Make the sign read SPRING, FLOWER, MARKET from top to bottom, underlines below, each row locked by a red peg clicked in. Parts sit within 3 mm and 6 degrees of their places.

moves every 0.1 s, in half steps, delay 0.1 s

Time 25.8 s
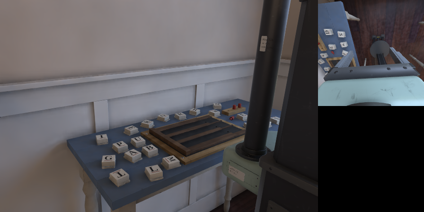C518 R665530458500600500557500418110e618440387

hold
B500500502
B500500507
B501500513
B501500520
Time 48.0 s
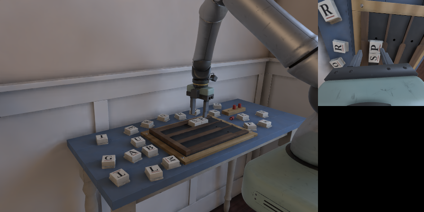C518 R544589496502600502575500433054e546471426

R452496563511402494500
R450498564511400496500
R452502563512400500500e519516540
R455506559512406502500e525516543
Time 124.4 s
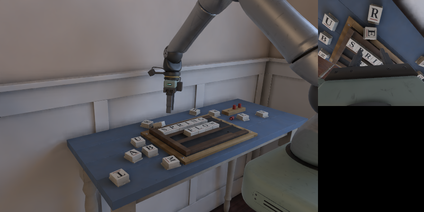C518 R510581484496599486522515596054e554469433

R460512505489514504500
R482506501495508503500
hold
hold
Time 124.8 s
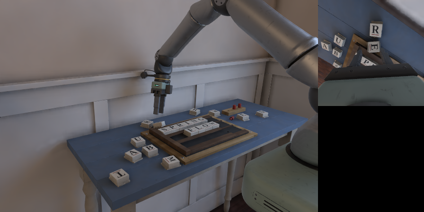C518 R500584485491597478534524591054e551477438

hold
hold
R500510500
R500522500502500502500
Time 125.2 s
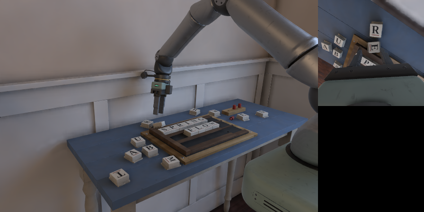C518 R500584485490597478534524591054e551477438

R500538500501500504500
R500548500499500504500
R498544500
R498530502500500502500
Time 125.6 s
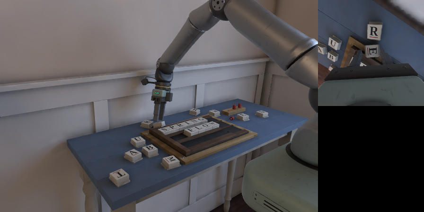C518 R500593485488597478534525591054e550480440

R500512500
R502504500
hold
R500500500500500500476
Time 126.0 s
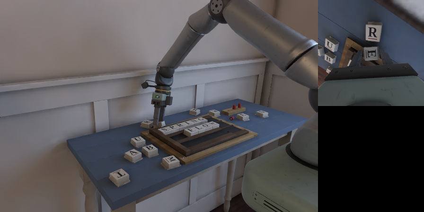C518 R500596485487597478534525591054e550482442

hold
hold
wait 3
R500484500
R502468500
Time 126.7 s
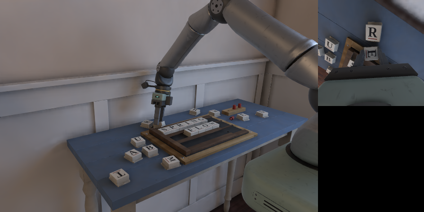C518 R500596485487597478534525591039e550482442

R510448502502496500500
R522438502504490503500
R552448503507478505500
R581470504511468508500e551450487
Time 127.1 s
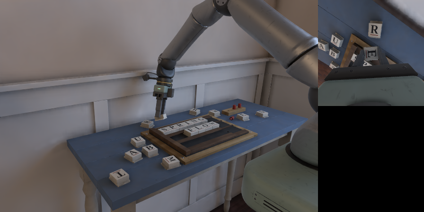C518 R502586485487597479530524592039e553475439

R605486506512460510500
R615492504514454513500
R621498505512452514500
R621502505511452516500
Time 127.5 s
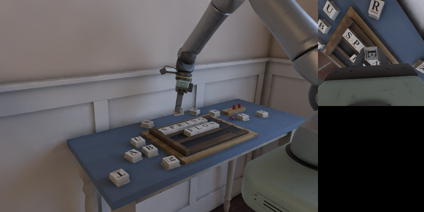C518 R524581486485598485500516599039e568464437

R619508505509452518500
R617512504507452517500
R611516503505454517500
R601518502503460517500
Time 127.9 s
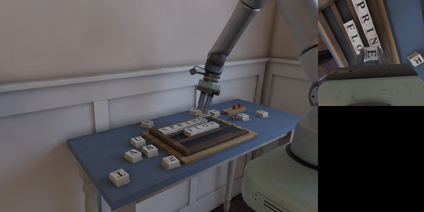C518 R550583487477596485464506593039e588460440

R575524501502472513500
R544528502501482506500
R518526499
R504518501500498500500
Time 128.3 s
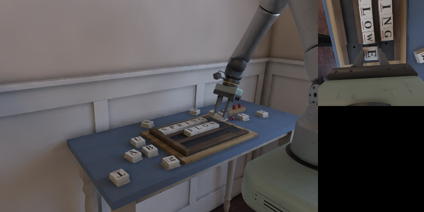C518 R567588488472594480443500582039e601462445

R500510500e495504505
Re494500501
hold
hold
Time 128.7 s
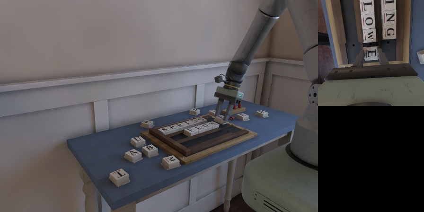C518 R567590488472594480443500582039e601464446

R500504500500500502500
R500508500
R500512500
R498516500
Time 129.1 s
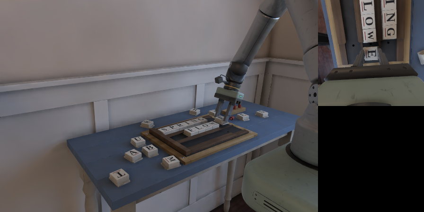C518 R567591488472594480443500582039e601464447

R500516500
R500514500
hold
hold
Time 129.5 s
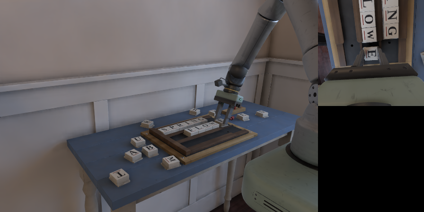C518 R567594488472594480443500582039e601466449

R487502492
R473502481
R459502470
R451502467502500500500
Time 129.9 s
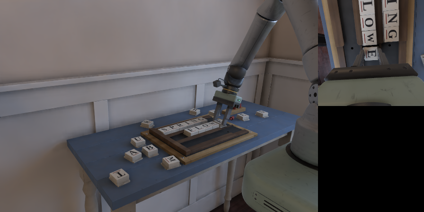C518 R564595486472594480443500582039e600466449

R457504470
R467504478500500500515
R482504487
R493502495
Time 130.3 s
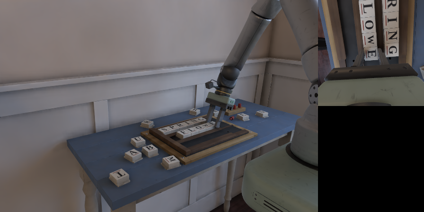C518 R556595480472594480443500582041e596464447

hold
hold
hold
R500488500
R499474504500502500500
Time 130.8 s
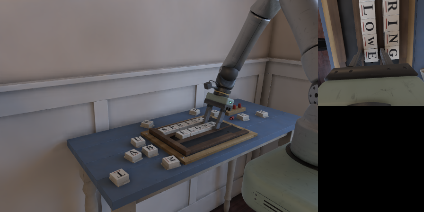C518 R555595479472594480442500582054e595464447

R497466516500510500500
R494468533500520498500
R489476563503540496500
R484484589503558496500e473508505
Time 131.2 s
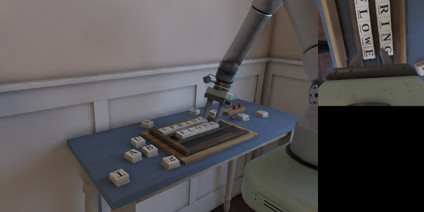C518 R554589483471594483449500586054e595461443

R481492608501568496500e463520516
R479494616501572496500e456528521
R483500619501574494500
R483504617501574494500
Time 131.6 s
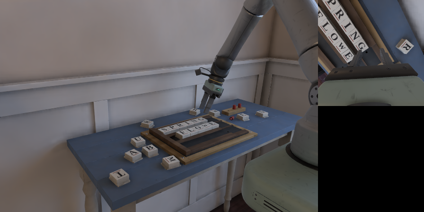C518 R550586505469595498495500600054e587465446

R483510609499570496500
R487512599499564496500
R491510574501546496500
R494508546500528498500
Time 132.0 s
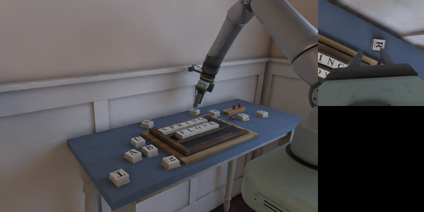C518 R547588529476596512546501589054e575475452

R497504520500514500500
R499502506
hold
hold
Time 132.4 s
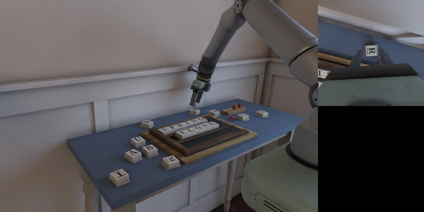C518 R546588535479597515558500582054e572479454

R500510500
R500518500
R500532500
R500540500
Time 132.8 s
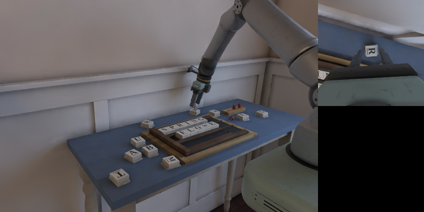C518 R546591535479597515558500582054e572480454

R500536500500502500500
R500522500
R500510500
hold
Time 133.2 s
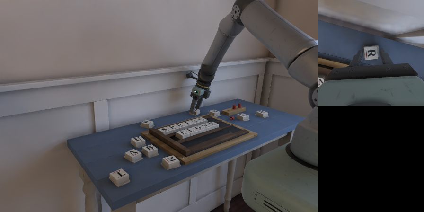C518 R546597535479597515559500581054e572484457

hold
R498500500500500500476
hold
R500500500
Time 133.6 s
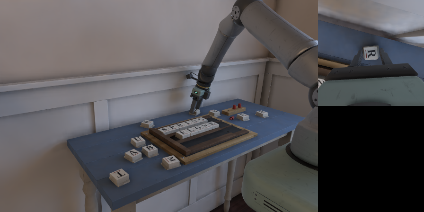C518 R546598535479597515559500581039e572484457

hold
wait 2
R500486500
R500468498500498500500
R504448491500492500500
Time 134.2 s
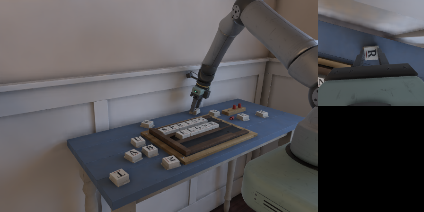C518 R546596535479597515558500581039e572484457

R510440479500484500500
R521450449500464500500e530448471
R534470421500440500500
R546484400500424500500
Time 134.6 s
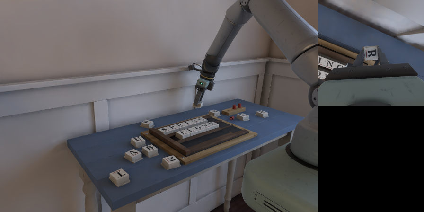C518 R549585527476596511540500592039e576474451

R550494389500416500500
R551502383498414500500
R553506385498414500500
R546514400498424500500
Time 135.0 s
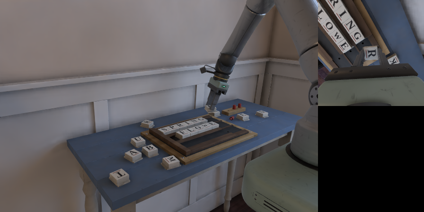C518 R560584503474597495479499598039e590464445

R539520419500440500500
R523530451500462500500
R510534477498482500500
R503534492
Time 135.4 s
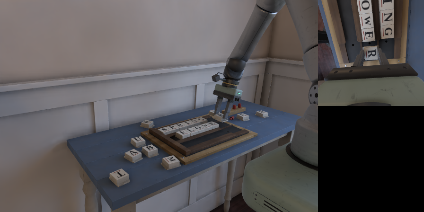C518 R567589488478596486443499582039e597461443

R502528498
R500518500e490508508
R500512502e491504505
R500506500
